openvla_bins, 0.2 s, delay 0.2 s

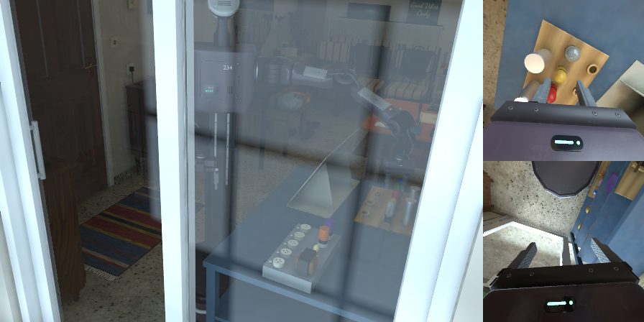R -161 97 1834, -4 91 40, 100 5 -3, 110. L 611 106 1832, -4 92 40, -99 -8 9, 51. Base. Camera 961, 3 -91 -40

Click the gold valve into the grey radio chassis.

128 128 128 128 128 128 255 128 128 128 128 128 128 118 116 135 125
